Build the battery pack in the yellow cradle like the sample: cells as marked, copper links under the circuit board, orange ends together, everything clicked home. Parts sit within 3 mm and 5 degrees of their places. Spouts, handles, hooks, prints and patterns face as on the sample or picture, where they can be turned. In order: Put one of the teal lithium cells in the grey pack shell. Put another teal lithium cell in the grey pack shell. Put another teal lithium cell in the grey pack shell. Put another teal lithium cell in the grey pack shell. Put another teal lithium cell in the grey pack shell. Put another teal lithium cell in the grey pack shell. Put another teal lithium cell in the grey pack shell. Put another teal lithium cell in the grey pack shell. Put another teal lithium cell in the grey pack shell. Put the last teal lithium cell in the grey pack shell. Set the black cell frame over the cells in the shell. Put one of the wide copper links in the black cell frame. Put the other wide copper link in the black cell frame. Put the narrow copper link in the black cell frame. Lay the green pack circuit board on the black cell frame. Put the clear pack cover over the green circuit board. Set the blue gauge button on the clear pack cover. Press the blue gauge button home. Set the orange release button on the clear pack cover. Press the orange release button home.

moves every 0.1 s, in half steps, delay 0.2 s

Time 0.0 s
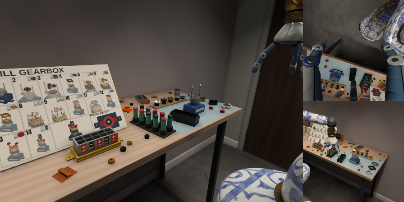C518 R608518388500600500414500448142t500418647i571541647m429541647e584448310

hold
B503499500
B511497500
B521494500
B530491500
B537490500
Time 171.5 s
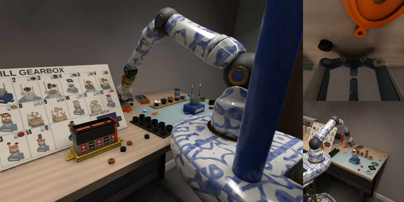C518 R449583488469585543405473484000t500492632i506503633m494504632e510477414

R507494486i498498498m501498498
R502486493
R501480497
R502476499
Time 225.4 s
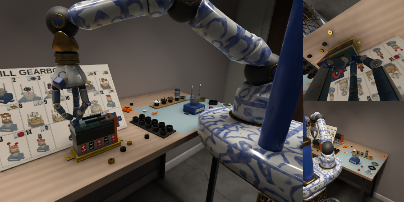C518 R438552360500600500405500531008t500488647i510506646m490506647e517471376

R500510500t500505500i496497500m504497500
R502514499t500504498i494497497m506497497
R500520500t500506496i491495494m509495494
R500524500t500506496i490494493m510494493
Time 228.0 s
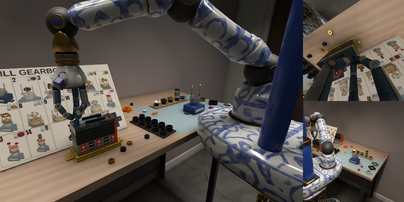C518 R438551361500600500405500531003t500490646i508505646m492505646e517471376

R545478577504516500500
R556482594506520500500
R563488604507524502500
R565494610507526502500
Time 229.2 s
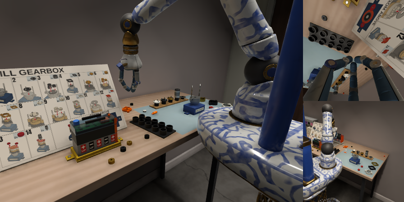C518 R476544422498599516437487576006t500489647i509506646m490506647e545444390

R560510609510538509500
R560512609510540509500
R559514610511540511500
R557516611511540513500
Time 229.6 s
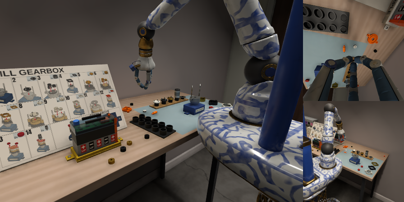C518 R489546446498597524463477590006t500489647i509506646m490506647e550442394

R553516612511538513500
R553520612511538513500
R551522613512538515500
R549520614513538516500
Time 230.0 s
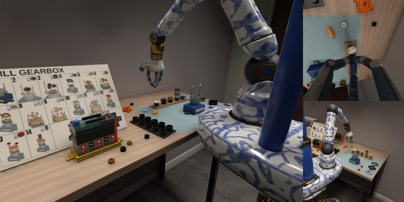C518 R502550471498595532493468594006t500489647i509506646m490506647e550443401

R550520616511538517500
R550520616511536517500
R549520614511534517500
R550518616511534517500
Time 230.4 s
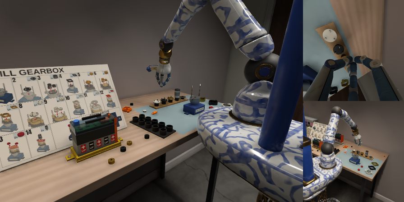C518 R514554496497592540524462589006t500489647i509506646m490506647e548448411

R550518616510532520500
R548518616510530520500
R548518616509530518500
R549518614509528518500
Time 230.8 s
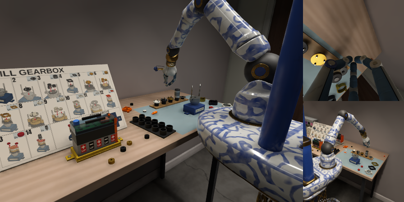C518 R525558521497588547551461577006t500489647i509506646m490506647e548456425

R549520614509526518500
R549522614509524518500
R549526614508522516500
R546528606508518514500
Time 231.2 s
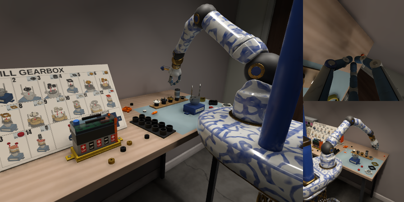C518 R537563546497585553570464561006t500489647i509506646m490506647e553467441

R539530594507514512500
R531534574506512510500
R521536552505508507500
R509530529504504505500
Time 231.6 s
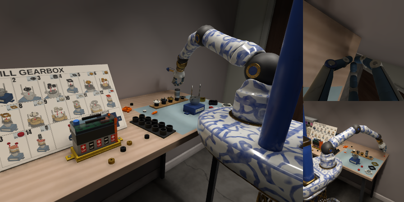C518 R547569568497582557581469550006t500489647i509506646m490506647e560485455

R500522511
R496512501
R498502501
hold
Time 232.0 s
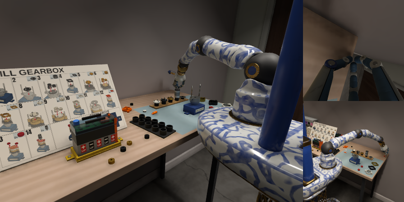C518 R550575573496581559583470547006t500489647i509506646m490506647e563496460

hold
R501508502
R503516503
R503526503
R503532501
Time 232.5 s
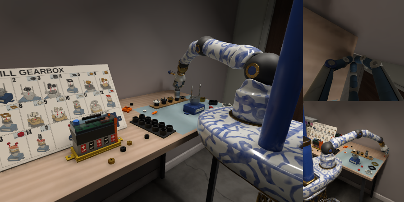C518 R550576573496581559583470547006t500489647i509506646m490506647e563497461

R501526502
R500516500
R500506500
hold
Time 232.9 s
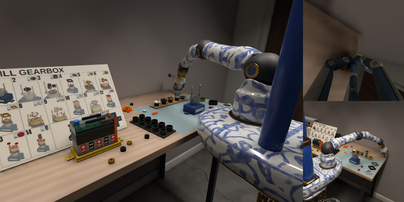C518 R550582574496581559583470547006t500489647i509506646m490506647e564502462

hold
R499498496
R498498490
R498498479
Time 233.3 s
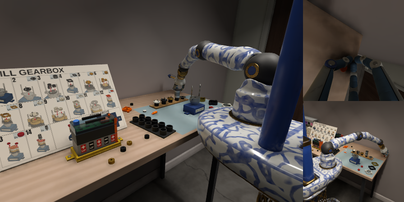C518 R550583574496581559583470547006t500489647i509506646m490506647e564502462

R499498470
R501498463
R502500461498500501500
R504500460
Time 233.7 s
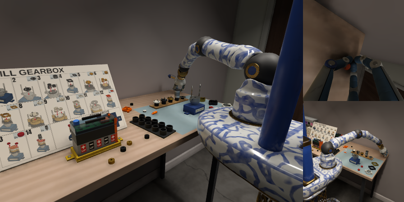C518 R550582570496581559583470546006t500489647i509506646m490506647e562496460

R503500458
R503500458
R504500460
R504500460
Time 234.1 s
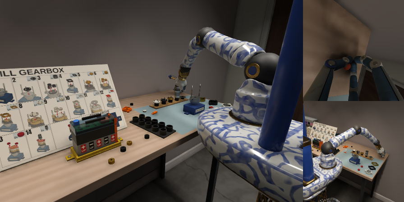C518 R550582561496581559583471547006t500489647i509506646m490506647e561486456

R503500458
R503500458
R504500460
R503500464
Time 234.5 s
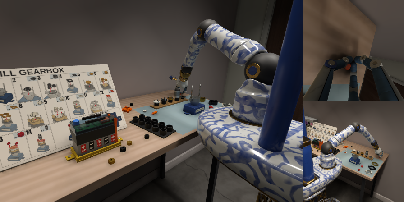C518 R551582552496581559584471546006t500489647i509506646m490506647e561479453

R502500471
R502498482
R502496493
R500488500
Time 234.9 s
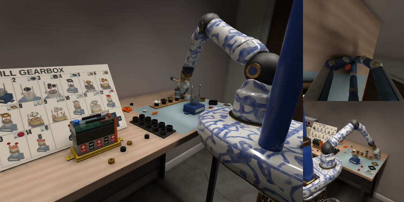C518 R552582544496581559584470546006t500489647i509506646m490506647e561473450

R499482503
R499482503
R501488502
R500494500
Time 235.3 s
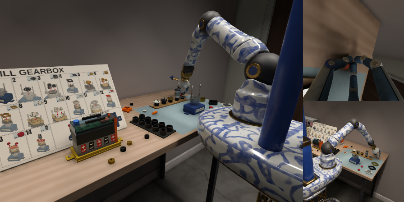C518 R552580544496581559584471546006t500489647i509506646m490506647e561472448

hold
hold
hold
R502490499t500495500i505502501m496502500
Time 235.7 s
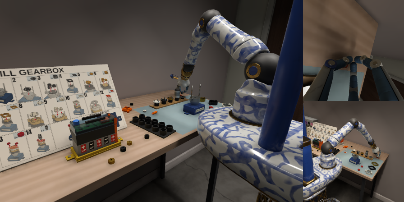C518 R552578544496581559584471546006t500489647i509506646m490506647e561471448

R502480499497498499500t500489500i510505501m491505500
R500476500488494496500
R501478502475490491500i506504500
R503488497463484487500
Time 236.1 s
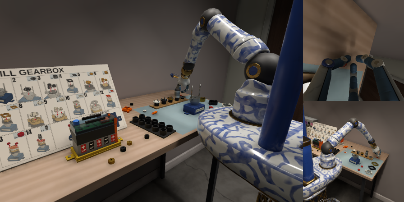C518 R552576544496582557583471548019t500482647i515508647m485509647e562470447

R503494492454480486500
R507498491452478487500
R507500491453478491500
R503504492458482493500
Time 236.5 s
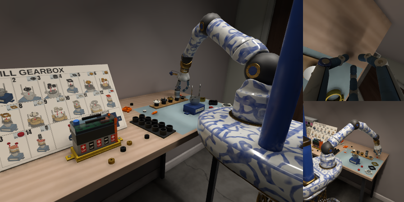C518 R552574542498595530573481565028t500478647i519511647m481511647e563474450

R502508495468486495500
R503512497480490497500
R502512499489496500500
R500508500
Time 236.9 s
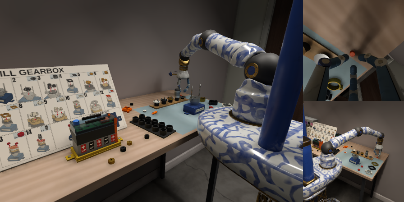C518 R552575540500600503563497577028t500478647i519511647m481511647e566490459

hold
hold
hold
R498508501
R494516500
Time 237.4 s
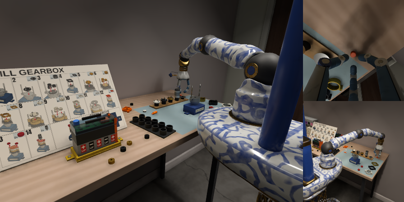C518 R553576540500600500563500578028t500478647i519511647m481511647e567495461

R494524500500498500500
R496528501
R498524501500500500500
R500516500
